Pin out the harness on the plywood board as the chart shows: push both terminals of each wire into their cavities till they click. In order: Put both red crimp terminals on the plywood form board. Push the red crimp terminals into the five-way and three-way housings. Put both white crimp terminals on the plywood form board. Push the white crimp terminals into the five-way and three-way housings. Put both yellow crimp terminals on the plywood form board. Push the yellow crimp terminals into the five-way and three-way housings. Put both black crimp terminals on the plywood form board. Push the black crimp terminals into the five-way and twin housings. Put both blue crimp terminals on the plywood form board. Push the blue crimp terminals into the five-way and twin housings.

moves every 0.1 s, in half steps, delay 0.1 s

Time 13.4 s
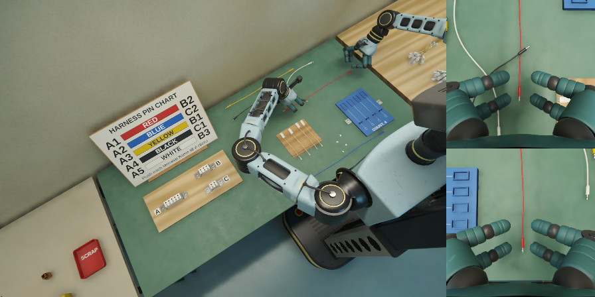C566 R616749449455585473448500586021t519482609i519519609m481519609r481481609e682677404 L549750409545585527552500414021t519518609i519481609m481481609r481519609e499693322

R500514500t500502499i500497499m500497499r500503499 L500514500t500498499i500503498m500503498r500497498
R499514498t500505498i500494497m500494497r500506497 L500514500t500494498i500507497m500507497r500492497
R499514498t500499501i500502502m500502502r500498502 L501514497t500500502i500499503m500499503r500500503
R499512498t500499502r500498503 L501514497t500499500i500502500m500502500r500498500
R502512499i500502503m500502503 L499514498t500501502i500498503m500498503r500503503
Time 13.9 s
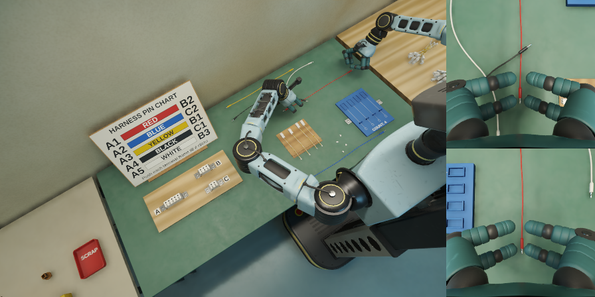C566 R616752449455585472448500586010t519486607i519513606m481513606r481487606e681678405 L550752409545585527551500414010t519514607i519487606m481487606r481512606e500694322

R501514497i500501502m500501502 L500514500
R499514498 L500514500
R499514498 L499514498
R499512498 L499514498i500499500m500499500
R499514498 L499514498
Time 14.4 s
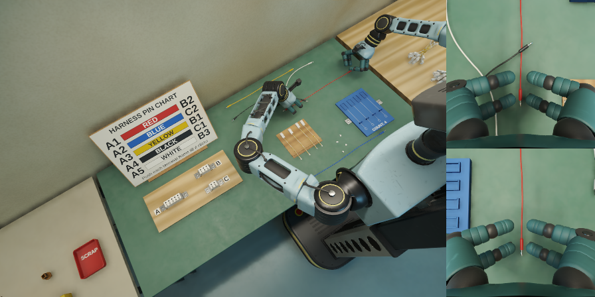C566 R616755450455585473448500586014t519485609i519515609m481515609r481485609e680679405 L550755410545585527552500414013t519515609i519486609m481486609r481515609e500696323

R499514498 L499514498e504502505
R500514500 L499514498
R500512500 L499512498
R499512498 L501512497
R501512497 L501514497
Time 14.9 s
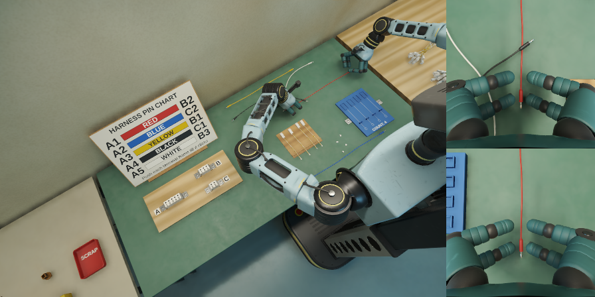C566 R616758450455585472448500586014t519485609i519515609m481515609r481485609e679681406 L549758410545585527552500414014t519515609i519485609m481485609r481515609e501696323

R501514497 L501514497
R499514498 L499514498
R499514498 L499514498
R498514496 L499514498
R498512496 L499514498
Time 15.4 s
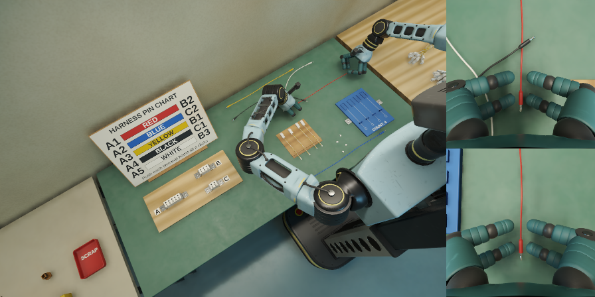C566 R616761450455585473448500586014t519485609i519515609m481515609r481485609e678682406 L550761410545585527551500414014t519515609i519485609m481485609r481515609e502698323

R499512498 L501514497
R499512498 L501514497
R501514497 L500514496
R501514497 L498514496
R499498498 L499498498
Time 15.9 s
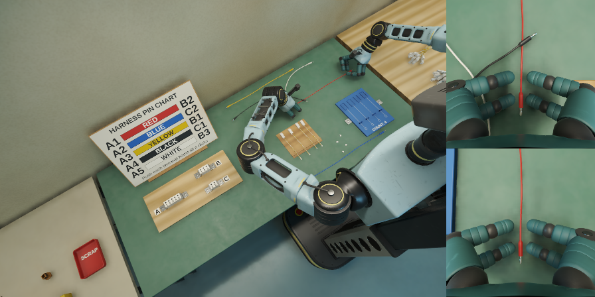C566 R616764450455585473448500586014t519485609i519515609m481515609r481485609e677683406 L550764410545585527552500414014t519515609i519485609m481485609r481515609e502699324

hold
R499496498 Lm500500501
hold
Lr500501501
hold
